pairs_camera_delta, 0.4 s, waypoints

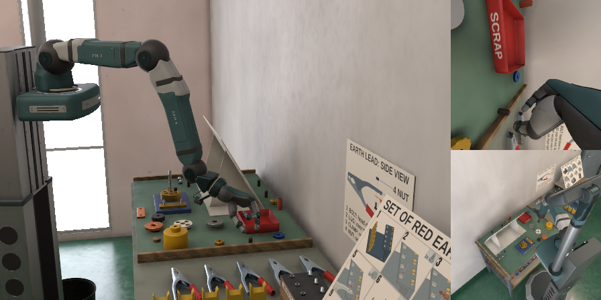R 71 225 1575, 29 84 -45, 93 -15 32, 12, tips 15 28 124, 15 66 125, 6 43 75. Base. Camera 685, -1 -97 -25

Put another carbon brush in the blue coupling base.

position x=+1 y=+29 z=+8 grip=+1 thumb thumb_x=+0 thumb_y=+0 thumb_z=+0 index index_x=+0 index_y=+0 index_z=+0 middle middle_x=+0 middle_y=+0 middle_z=+0
